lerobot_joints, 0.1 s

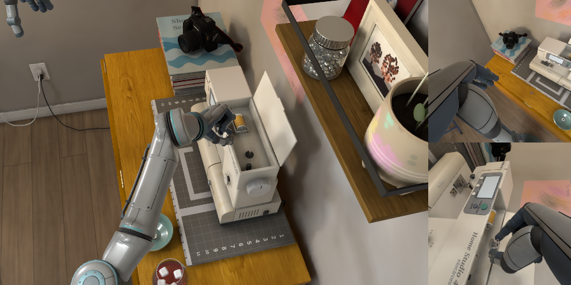R joints 107 14 95 59 -91 -69 -4, 744 -5 337, 60 -35 -72, 51 86 1, 1, tips 14 33 122, 16 64 122, 6 33 77, -8 30 69, -17 31 62. L joints 170 -17 -50 37 139 164 144, 397 198 659, 7 -36 -93, -58 -77 26, 93, tips 15 10 122, 21 -103 119, 4 -105 123, -13 -106 119, -28 -102 98. Torso joints 845. Camera 369 -548 1222, 31 50 -81, 89 -45 6
{"right_j1.pos": 107.0, "right_j2.pos": 13.8, "right_j3.pos": 95.3, "right_j4.pos": 58.8, "right_j5.pos": -90.7, "right_j6.pos": -69.0, "right_j7.pos": -4.3, "right_grip.pos": 1, "right_thumb_x.pos": 14.0, "right_thumb_y.pos": 32.6, "right_thumb_z.pos": 122.0, "right_index_x.pos": 15.7, "right_index_y.pos": 63.6, "right_index_z.pos": 122.4, "right_middle_x.pos": 6.5, "right_middle_y.pos": 33.3, "right_middle_z.pos": 76.8, "right_ring_x.pos": -7.9, "right_ring_y.pos": 29.9, "right_ring_z.pos": 69.2, "right_little_x.pos": -17.2, "right_little_y.pos": 31.1, "right_little_z.pos": 61.6, "left_j1.pos": 169.7, "left_j2.pos": -17.0, "left_j3.pos": -50.0, "left_j4.pos": 37.3, "left_j5.pos": 138.6, "left_j6.pos": 163.6, "left_j7.pos": 144.2, "left_grip.pos": 100, "left_thumb_x.pos": 15.0, "left_thumb_y.pos": 9.8, "left_thumb_z.pos": 122.0, "left_index_x.pos": 21.3, "left_index_y.pos": -103.4, "left_index_z.pos": 119.1, "left_middle_x.pos": 4.0, "left_middle_y.pos": -104.9, "left_middle_z.pos": 122.9, "left_ring_x.pos": -12.6, "left_ring_y.pos": -105.6, "left_ring_z.pos": 119.4, "left_little_x.pos": -28.3, "left_little_y.pos": -101.5, "left_little_z.pos": 98.4, "t1.pos": 844.6}

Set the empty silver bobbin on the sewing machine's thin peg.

{"right_j1.pos": 106.3, "right_j2.pos": 11.4, "right_j3.pos": 95.6, "right_j4.pos": 49.9, "right_j5.pos": -88.9, "right_j6.pos": -66.5, "right_j7.pos": -11.1, "right_grip.pos": 0, "right_thumb_x.pos": 14.0, "right_thumb_y.pos": 41.1, "right_thumb_z.pos": 120.0, "right_index_x.pos": 16.5, "right_index_y.pos": 55.8, "right_index_z.pos": 121.4, "right_middle_x.pos": 6.4, "right_middle_y.pos": 33.3, "right_middle_z.pos": 73.9, "right_ring_x.pos": -7.9, "right_ring_y.pos": 29.9, "right_ring_z.pos": 65.2, "right_little_x.pos": -15.9, "right_little_y.pos": 31.0, "right_little_z.pos": 60.2, "left_j1.pos": 169.7, "left_j2.pos": -17.0, "left_j3.pos": -50.0, "left_j4.pos": 37.3, "left_j5.pos": 138.7, "left_j6.pos": 163.5, "left_j7.pos": 144.2, "left_grip.pos": 100, "left_thumb_x.pos": 15.0, "left_thumb_y.pos": 9.8, "left_thumb_z.pos": 122.0, "left_index_x.pos": 21.3, "left_index_y.pos": -103.4, "left_index_z.pos": 119.1, "left_middle_x.pos": 4.0, "left_middle_y.pos": -104.9, "left_middle_z.pos": 122.9, "left_ring_x.pos": -12.6, "left_ring_y.pos": -105.6, "left_ring_z.pos": 119.4, "left_little_x.pos": -28.3, "left_little_y.pos": -101.5, "left_little_z.pos": 98.4, "t1.pos": 844.6}
